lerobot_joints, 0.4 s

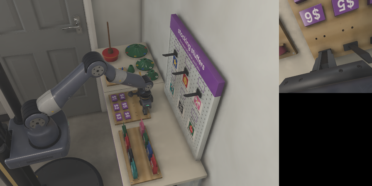R joints -10 64 61 0 56 11, 624 97 18, 0 0 -100, 3 100 0, 16. Torso joints 527. Base. Camera 335 -869 1177, 18 68 -71, 97 -26 0
{"j1.pos": -9.8, "j2.pos": 63.7, "j3.pos": 61.0, "j4.pos": -0.2, "j5.pos": 55.5, "j6.pos": 11.4, "grip.pos": 14, "t1.pos": 527.1, "forward.pos": 0.0, "left.pos": 0.0, "turn_left.pos": 0.0}

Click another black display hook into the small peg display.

{"j1.pos": -9.8, "j2.pos": 62.7, "j3.pos": 61.2, "j4.pos": -0.3, "j5.pos": 56.3, "j6.pos": 11.5, "grip.pos": 0, "t1.pos": 527.1, "forward.pos": 0.0, "left.pos": 0.0, "turn_left.pos": 0.0}
